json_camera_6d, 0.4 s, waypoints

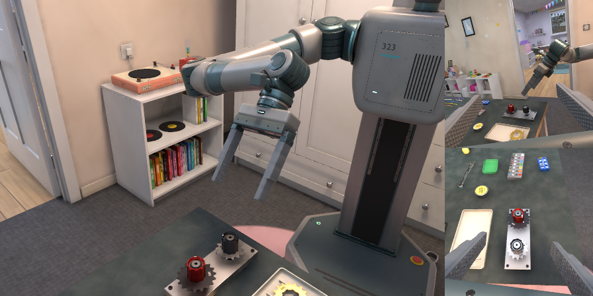R 32 75 684, -40 91 -10, -67 -22 71, 111. L 423 4 459, -95 -9 31, 32 -42 85, 128. Camera 558, 0 -88 -47
{"right": {"position": [0.032, 0.075, 0.684], "rotation": [-0.626, -0.352, -0.696, -0.669, -0.216, 0.712], "gripper": 0.111}, "left": {"position": [0.423, 0.004, 0.459], "rotation": [-0.051, -0.902, -0.429, 0.320, -0.422, 0.848], "gripper": 0.128}}

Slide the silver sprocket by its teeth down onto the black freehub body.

{"right": {"position": [0.051, 0.026, 0.701], "rotation": [-0.610, -0.389, -0.690, -0.714, -0.108, 0.692], "gripper": 0.128}, "left": {"position": [0.423, 0.004, 0.459], "rotation": [-0.054, -0.901, -0.430, 0.320, -0.423, 0.848], "gripper": 0.128}}
